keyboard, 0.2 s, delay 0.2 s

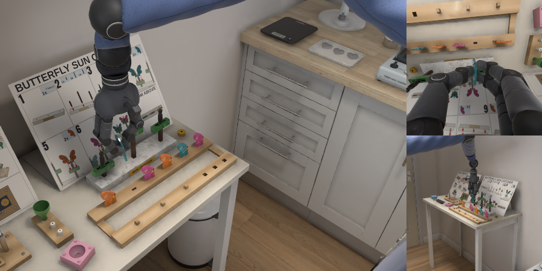R -170 703 822, 0 100 0, -77 0 -64, 0, tips 0 -11 176, 15 12 178, -15 10 178. Base. Camera 844, 4 63 78, 100 -6 0

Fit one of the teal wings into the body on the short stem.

> a5 r1 w7 e12 j1
